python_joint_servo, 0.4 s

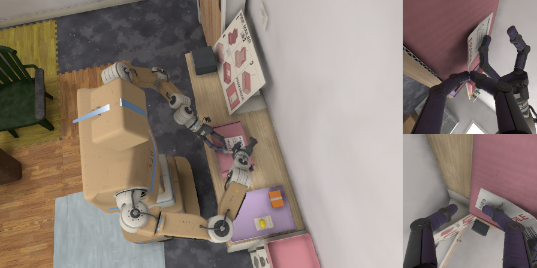R joints 76 23 -83 85 -40 -8 -52, 533 3 104, 32 68 -67, -89 -2 -45, 42, tips 0 -29 146, 0 29 147. L joints 31 25 -58 123 -20 -55 -100, 428 -6 106, 61 -61 -50, 64 2 76, 0, tips 0 6 145, 0 -6 145. Torso joints 482. Base. Camera 298 -492 1506, 3 38 -92, 98 -20 -5
right.servo_j([1.319, 0.405, -1.446, 1.492, -0.698, -0.138, -0.899])
right.gripper.move(0.042)
right.move_thumb(0.000, -0.029, 0.146)
right.move_index(0.000, 0.029, 0.147)
left.servo_j([0.536, 0.443, -1.011, 2.139, -0.352, -0.953, -1.739])
left.gripper.move(0.000)
left.move_thumb(0.000, 0.006, 0.145)
left.move_index(0.000, -0.006, 0.145)
torso.move(0.482)
base.move(0.000, 0.000, 0.000)

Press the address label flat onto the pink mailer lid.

right.servo_j([1.302, 0.398, -1.454, 1.468, -0.678, -0.134, -0.923])
left.servo_j([0.536, 0.441, -1.012, 2.135, -0.349, -0.950, -1.741])
left.move_thumb(0.000, -0.004, 0.141)
left.move_index(0.000, 0.007, 0.139)
